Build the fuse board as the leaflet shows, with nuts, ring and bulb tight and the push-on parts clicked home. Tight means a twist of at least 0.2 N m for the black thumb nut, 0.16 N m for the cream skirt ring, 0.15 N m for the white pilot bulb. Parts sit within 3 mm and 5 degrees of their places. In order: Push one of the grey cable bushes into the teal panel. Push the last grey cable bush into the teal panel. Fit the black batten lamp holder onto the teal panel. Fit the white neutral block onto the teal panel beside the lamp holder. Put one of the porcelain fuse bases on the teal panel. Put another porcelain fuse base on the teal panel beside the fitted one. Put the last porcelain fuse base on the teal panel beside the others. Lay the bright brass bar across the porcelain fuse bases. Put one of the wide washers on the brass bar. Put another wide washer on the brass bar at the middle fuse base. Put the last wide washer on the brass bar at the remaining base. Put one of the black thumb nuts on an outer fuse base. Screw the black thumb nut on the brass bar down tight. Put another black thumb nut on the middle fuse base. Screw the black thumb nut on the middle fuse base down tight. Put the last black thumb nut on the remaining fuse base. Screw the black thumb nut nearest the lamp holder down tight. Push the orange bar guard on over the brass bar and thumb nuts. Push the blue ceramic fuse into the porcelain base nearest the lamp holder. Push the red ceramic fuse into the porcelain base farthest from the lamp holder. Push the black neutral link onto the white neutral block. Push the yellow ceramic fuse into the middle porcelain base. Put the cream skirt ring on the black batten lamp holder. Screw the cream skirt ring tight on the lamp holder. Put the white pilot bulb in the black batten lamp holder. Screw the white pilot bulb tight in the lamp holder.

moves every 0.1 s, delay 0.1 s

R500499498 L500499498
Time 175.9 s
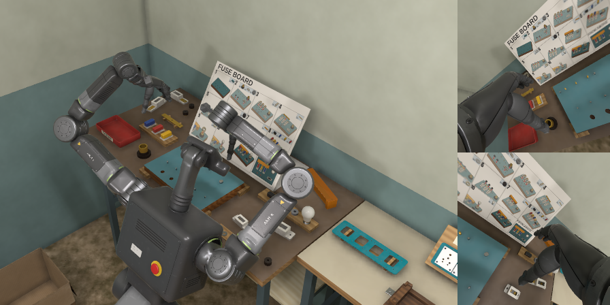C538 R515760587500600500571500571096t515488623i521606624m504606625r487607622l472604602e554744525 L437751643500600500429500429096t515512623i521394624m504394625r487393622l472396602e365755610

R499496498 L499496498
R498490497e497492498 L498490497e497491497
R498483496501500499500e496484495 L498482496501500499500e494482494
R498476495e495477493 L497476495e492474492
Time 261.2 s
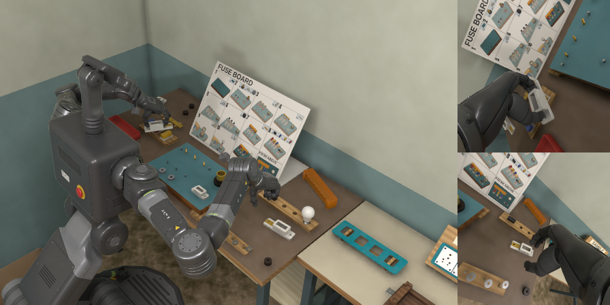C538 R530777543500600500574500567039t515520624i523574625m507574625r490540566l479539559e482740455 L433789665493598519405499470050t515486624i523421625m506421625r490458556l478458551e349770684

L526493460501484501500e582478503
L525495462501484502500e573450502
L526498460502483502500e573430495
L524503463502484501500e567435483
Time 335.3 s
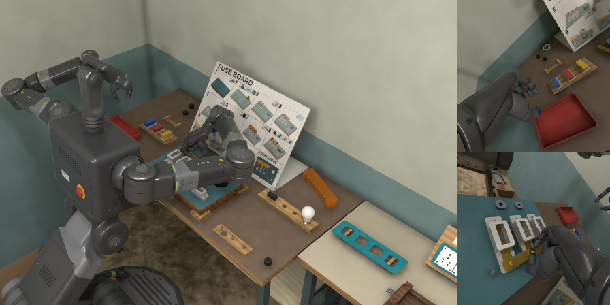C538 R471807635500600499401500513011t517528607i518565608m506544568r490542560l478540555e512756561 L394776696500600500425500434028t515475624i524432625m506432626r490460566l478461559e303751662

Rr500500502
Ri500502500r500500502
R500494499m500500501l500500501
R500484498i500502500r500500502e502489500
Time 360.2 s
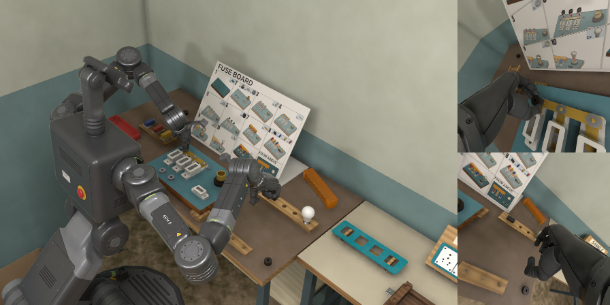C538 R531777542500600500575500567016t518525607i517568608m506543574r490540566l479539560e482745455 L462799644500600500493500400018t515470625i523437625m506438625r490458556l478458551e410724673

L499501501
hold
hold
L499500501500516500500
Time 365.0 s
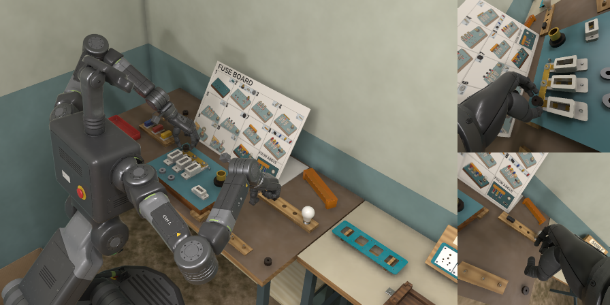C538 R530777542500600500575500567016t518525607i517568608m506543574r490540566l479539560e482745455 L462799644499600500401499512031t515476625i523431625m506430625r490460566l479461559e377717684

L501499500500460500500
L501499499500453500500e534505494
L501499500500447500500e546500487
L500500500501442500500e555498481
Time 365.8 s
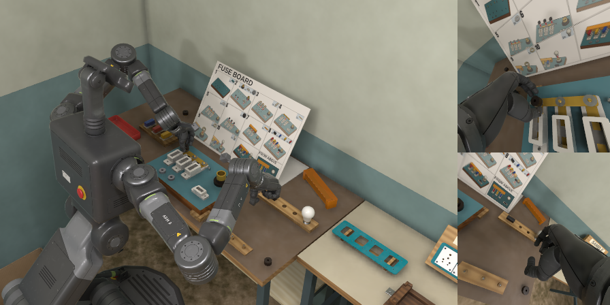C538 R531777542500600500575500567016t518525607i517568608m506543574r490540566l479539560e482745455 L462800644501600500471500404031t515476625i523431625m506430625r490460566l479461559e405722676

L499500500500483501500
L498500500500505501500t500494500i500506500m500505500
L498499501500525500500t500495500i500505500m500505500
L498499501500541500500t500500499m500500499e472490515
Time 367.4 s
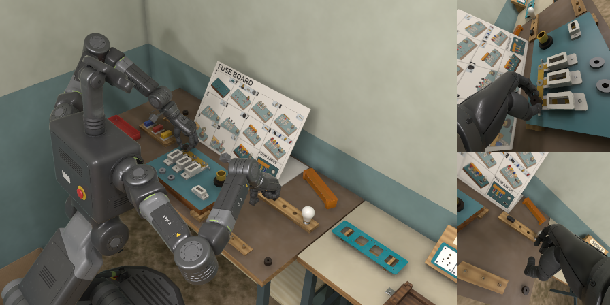C538 R531777542500600500575500567016t518525607i517568608m506543574r490540566l479539560e482746455 L462801644499600501408499540017t517469624i523438625m507436625r490459558l479459552e378715683

L501498502499533500500t498486496i500505499r500499499l500499499
L501498502499535500500
L501499502499541500500
L502499502499549500500t497487496r499499499e529527498
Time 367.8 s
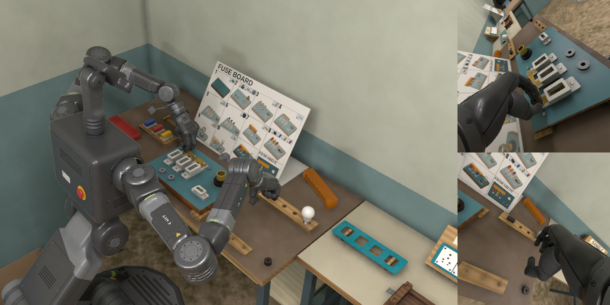C538 R530777542500600500575500567016t518525607i517568608m506543574r490540566l479539560e482746455 L462801644499600501431499572017t517469624i524438625m507436625r490458557l478458551e377731688

L502499501499556500500
L502499501499560500500e551513486
L502499500499561500500
L502499500500560500500e551503478
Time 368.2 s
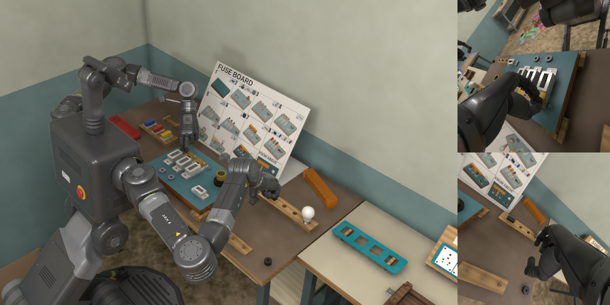C538 R530777542500600500575500567016t518525607i517568608m506543574r490540566l479539560e482745455 L462801645500600501499499600017t517468624i524437625m507435625r490457556l478458551e392740685

L501499499500556500500
L501499499500550501500e540498477
L501499499500535501500t498494498i499503499m500504499
L501499499500517501500t501500500i500500501m500501500
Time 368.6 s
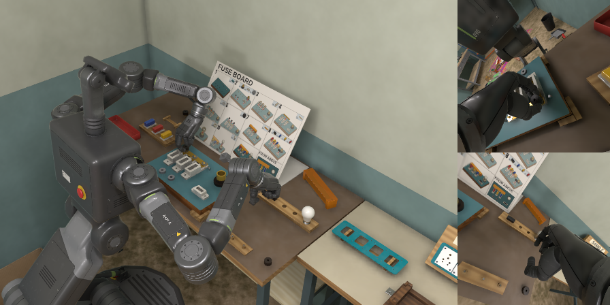C538 R531777542500600500575500567016t518525607i517568608m506543574r490540566l479539560e482745455 L462801645500600500575500566017t516468624i524437625m507435625r490457556l478458551e409741677

L500499499t500501500i500499500m500499500
Lt500502500i500499500m500499500
Lt499502500i500498499m500498500
Lt499503500i500497500m500497500
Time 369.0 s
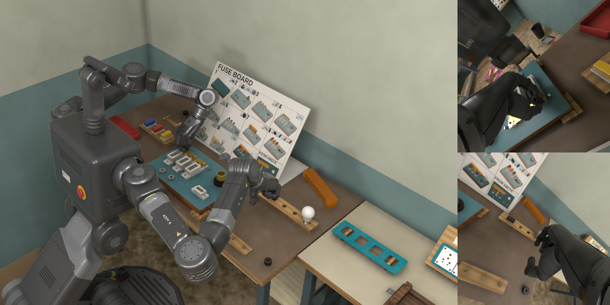C538 R531777542500600500575500567016t518525607i517568608m506543574r490540566l479539560e482745455 L462801644500600500580500560021t517470624i524435626m507433626r490457556l478458551e413741675

Lt499505500i500495500m500496500r500501502l501502502
Lt499504500m500498500r500502506l501503503
L499498500500489500500t499503500l500501504
L499496500500473499500i499500500m499499500l500501503e483499511
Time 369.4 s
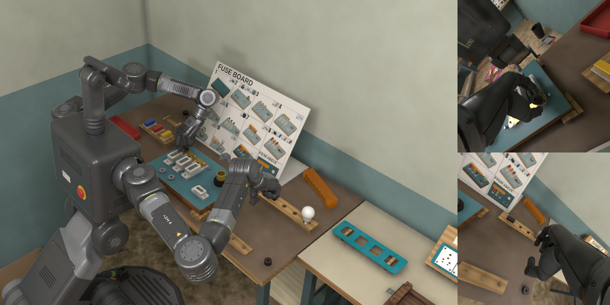C538 R531777542500600500575500567016t518525607i517568608m506543574r490540566l479539560e482745455 L463801644499600500579500561030t516475624i524430626m507431625r490459560l479461554e413741675

L498496501500458499500t499501500r500500502e470498518
L498497501500447500500r500500502l500500502e459498522
L498498501499441500500r500500502l501500502
L498498501499440499500r500500502e449494520
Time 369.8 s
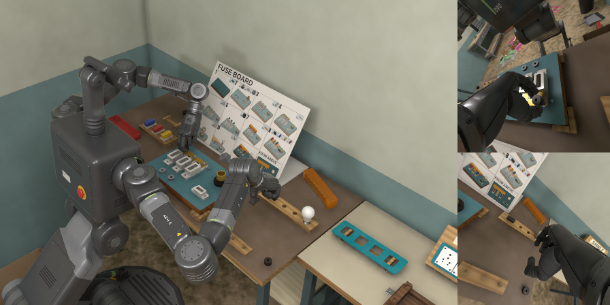C538 R530777542500600500575500567016t518525607i517568608m506543574r490540566l479539560e482745455 L462800644499600501529499596031t515476624i523430626m506430625r490459563l478461557e402740681

L498498500500440499500r500500502l501500502
L498498500500442499500e454482510
L499498499499448499500
L499498499499458499500l500500501
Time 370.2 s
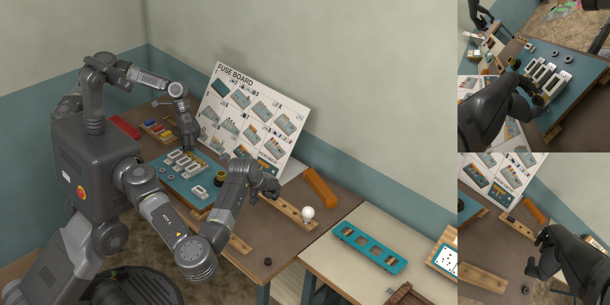C538 R530777542500600500575500567016t518525607i517568608m506543574r490540566l479539560e482746455 L462800645499600501457498590031t515476624i523430626m506430625r490459565l479461559e383736688

L499499499499465499500e486470497
L500499500500468499500
L499499501500470500500
L498499500500472500500e503473491
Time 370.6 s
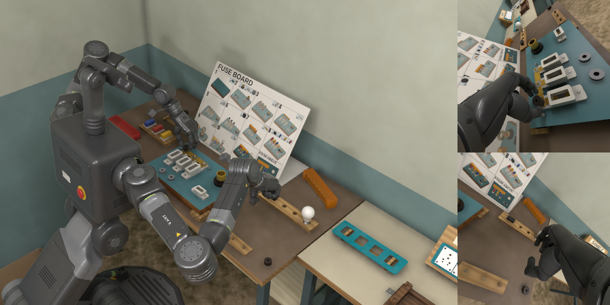C538 R530777542500600500575500567016t518525607i517568608m506543574r490540566l479539560e482746455 L462800644500600500416500555031t515476624i523430626m506430625r490459566l479461559e376724687

L498499500500473500500e500490497
L499499500500473500500e500506502
L500500501500471500500
L500500501500465500500
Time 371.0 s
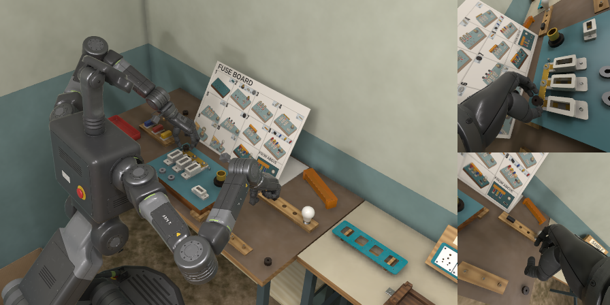C538 R530777542500600500575500567016t518525607i517568608m506543574r490540566l479539560e482745455 L462800644499600500402499520031t515476624i523430626m506430625r490459566l479461559e376719685

L500499500500459500500
L500499500500454499500
L500499500501447500500e546501488
L500500500501442500500e557496481
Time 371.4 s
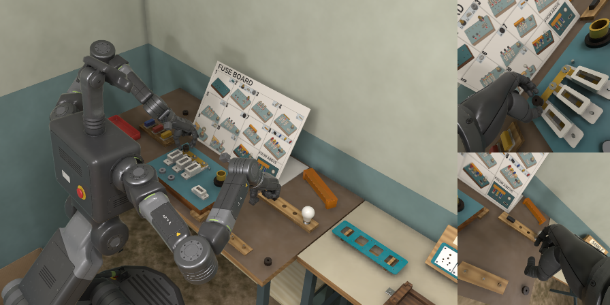C538 R530777542500600500575500567016t518525607i517568608m506543574r490540566l479539560e482746455 L462800644500600499410500456031t515476624i523430626m506430625r490459566l479461559e383723685

L500502500500440500500
L500504500500443500500e552507477
L499502500500450501500e543506477
L498500500501463501500t500496500i500506500m500505500
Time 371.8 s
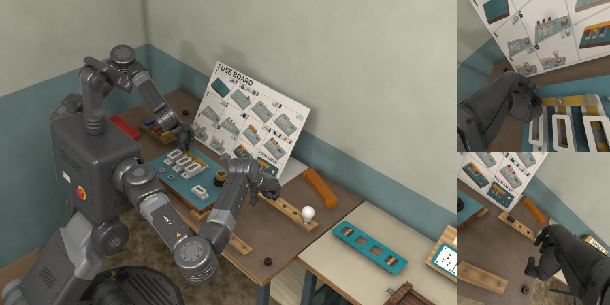C538 R531777542500600500575500567016t518525607i517568608m506543574r490540566l479539560e482746455 L463800644501600500469500405031t515476624i523430626m506430625r490459566l479461559e404724677

L498499500500481501500
L498501500500502501500t500496500i500506500m500505500
L499499500500523501500t500496500i500506500m500505500
L499499501500539500500i500506500m500505500
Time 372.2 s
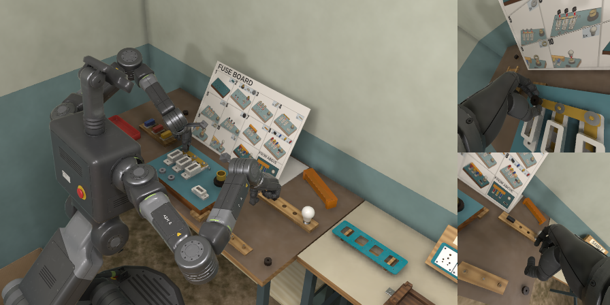C538 R531777542500600500575500567016t518525607i517568608m506543574r490540566l479539560e482745455 L462801644500600500486500401021t515472624i523437626m506435625r490459566l479461559e410725673

L499499501500551500500t500499499i500502499m500501499e460494520
L498500500500557500500t500493498i499503498m500502498r500500499l500500499
L498500500500560500500t500487497i499505498m500504498r500500497l501500497e445499520
L498499501499558500500t500486496i499507498m500505498
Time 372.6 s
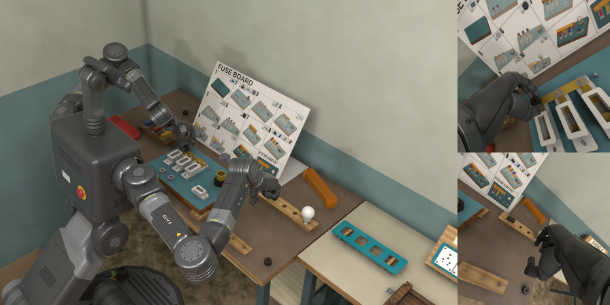C538 R530777542500600500575500567016t518525607i517568608m506543574r490540566l479539560e482746455 L462801644499600500424500435019t516471624i524438625m506437625r490459565l478461559e396724681

L498499501499552499500i499508498m500506498r500500497l501499497e456497510
L499499501499547499500r500500497l501499497e471486502
L499499502500540499500t499487497m500507498
L500499502500532500500r500500497l500500498
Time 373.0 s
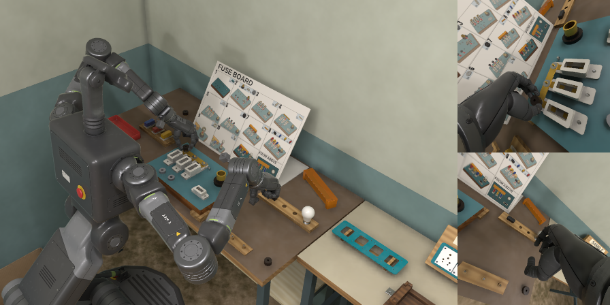C538 R530777542500600500575500567016t518525607i517568608m506543574r490540566l479539560e482745455 L462801644499600501400499502017t517470624i524439626m506437625r490459561l479460555e379721685

L500499502499527500500
L500499502499526500500t499487496r500499497l500500498e496506503
L500499503499527499500
L500499502499529499500
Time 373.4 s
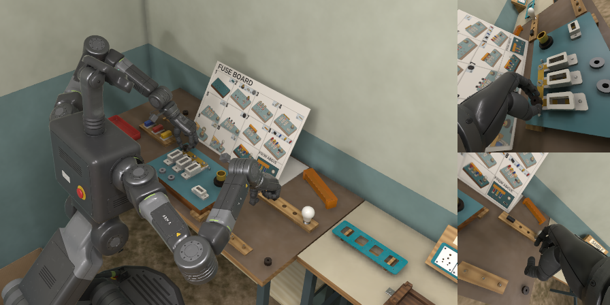C538 R530777542500600500575500567016t518525607i517568608m506543574r490540566l479539560e482745455 L462801644499600501409499540017t516470624i524439626m506437625r490459558l479460553e377718685

L500499502499532500500r500499498l500499499
L501499502499533500500
L501499502500539500500
L501499502500548500500e529524498
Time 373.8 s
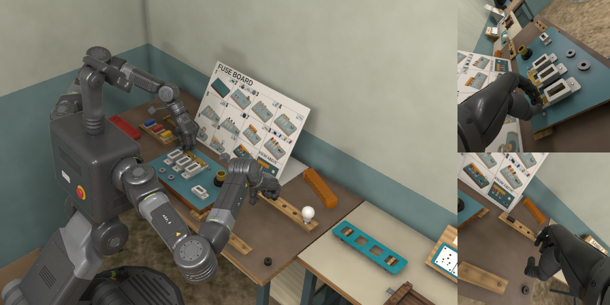C538 R530777542500600500575500567016t518525607i517568608m506543574r490540566l479539560e482745455 L462801644500600501435499576017t517470624i524439626m506437625r490458556l478459551e377731688

L501499502499555500500
L502499502499559500500e550514487
L502499501499560500500
L502499501500560500500e552504478
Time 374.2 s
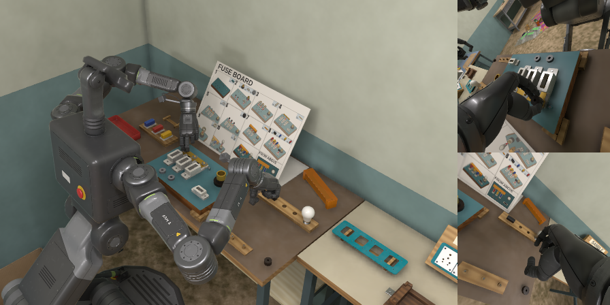C538 R530776542500600500575500567016t518525607i517568608m506543574r490540566l479539560e482746455 L462801644500600501508499600017t517470624i524438626m506437625r490458556l478459551e391740686

L501499500500557501500t497488496r499499500l500499500
L501499500500551501500e540498477
L501499500500538501500t498493498i499505498m500504498
Lt500499500i500501500m500501500r501501500l500501500
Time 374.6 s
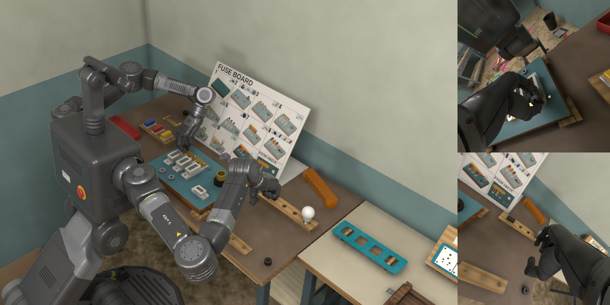C538 R531777542500600500575500567016t518525607i517568608m506543574r490540566l479539560e482745455 L462801645500600500574500567017t516470624i524438626m506437625r489457556l478458551e409741677

L500498499500498500500t500501500i500499500m500499500
L500496499500477500500t500502500i500499500m500499500
L500496500500461500500t500502500i500498500m500498500e475498515
L499497501500449500500t500502500i500498500m500498500e463496520
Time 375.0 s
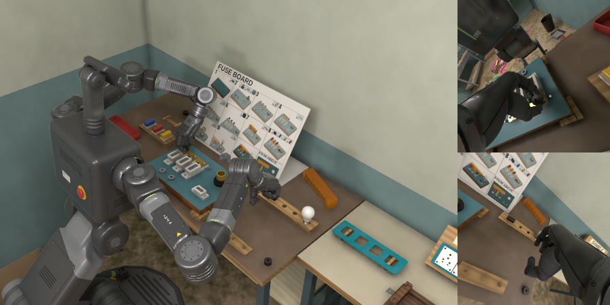C538 R531777542500600500575500567016t518525607i517568608m506543574r490540566l479539560e482745455 L462800644500600500571500570021t517472624i524436626m506435626r491458556l478459551e410741676

L498498501500442500500t499504500i499493499m500495499r500501502l501501502
L498498500500440500500r500501506l501501505e448495521
L498499500500440499500i499496499m500498500
L499499500500441499500t499501500i499500500e454483511
